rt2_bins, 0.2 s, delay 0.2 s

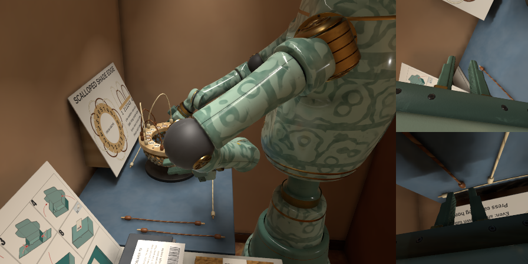R 585 -220 45, 69 19 -70, -24 97 2, 24. L 376 202 164, 94 11 -32, -29 -25 -92, 24. Base. Camera 92 882 651, 26 -85 -46, -95 -30 3

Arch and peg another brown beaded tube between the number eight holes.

0 137 132 119 128 128 129 200 128 128 128 128 128 128 199 128 128 128
